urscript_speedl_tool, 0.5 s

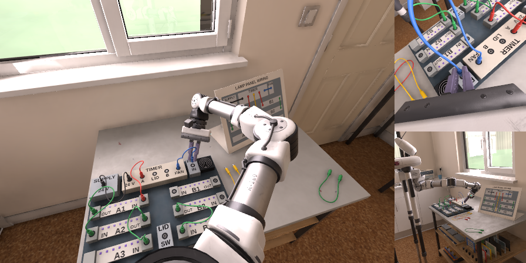R -19 566 441, -16 73 -67, -97 0 24, 11. Base. Camera 655, 0 69 72, 100 0 0

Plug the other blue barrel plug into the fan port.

speedl(in_tool([-0.009, -0.002, 0.007, 0.00, 0.00, 0.00]), a=5)
rq_move(254)
set_base([0.000, 0.000, 0.000])
